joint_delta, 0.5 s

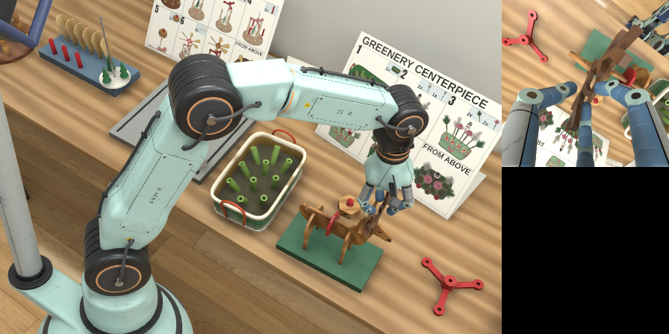R joints 44 18 88 3 66 -135, 354 -360 215, -3 -6 -100, 0 100 -6, 26, tips 0 -21 146, 18 11 147, -18 11 146. Torso joints 220. Base. Camera -354 -501 1161, 53 34 -78, 55 -84 0

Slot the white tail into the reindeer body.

R501462417498621505501t500500500i500500500m499500500
